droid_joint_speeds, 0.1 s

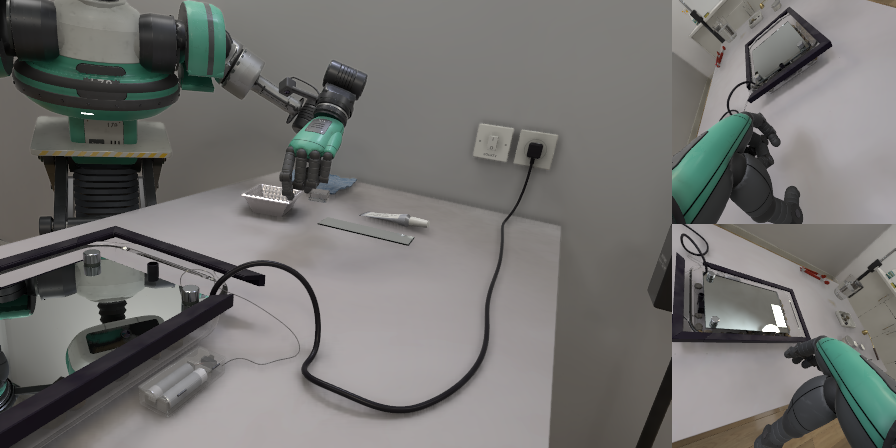R joints 115 62 -85 125 -110 83 -116, 505 -171 208, 0 0 -100, 100 0 0, 96, tips 15 -12 123, 21 106 124, 4 106 125, -13 107 122, -28 104 102. L joints 36 58 -9 107 82 -77 -23, 524 291 93, 0 -4 -100, -70 72 -3, 35, tips 15 -12 111, 15 -81 112, 6 -44 75, -10 -40 66, -21 -39 59. Torso joints 160. Camera 1226 3 304, -84 44 -32, 42 90 11

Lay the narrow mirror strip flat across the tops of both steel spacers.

[0.00, 0.00, 0.00, 0.00, 0.00, 0.00, 0.00, 0.00, 0.000, 0.000, 0.000, 0.000, 0.000, 0.000, 0.000, 0.000, 0.000, 0.000, 0.000, 0.000, 0.000, 0.000, 0.000, -0.88, 0.33, 0.82, -0.17, 0.49, 0.09, -0.65, 0.63, 0.000, 0.000, 0.000, 0.000, 0.000, 0.000, 0.000, 0.000, 0.000, 0.000, 0.000, 0.000, 0.000, 0.000, 0.000, 0.000]
